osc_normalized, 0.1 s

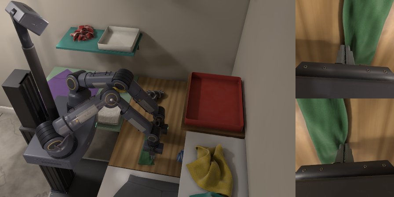R 533 -16 769, -2 0 -100, 100 -6 -2, 2. L 543 128 770, -2 0 -100, -100 6 2, 2. Base. Camera 681 -927 2154, -13 70 -70, 99 16 -2

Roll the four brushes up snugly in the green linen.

[-0.010, -0.001, 0.039, 0.000, 0.000, 0.000, 0.93, -0.010, 0.000, 0.042, 0.003, -0.023, -0.001, 0.93, 0.000, 0.000, 0.000]
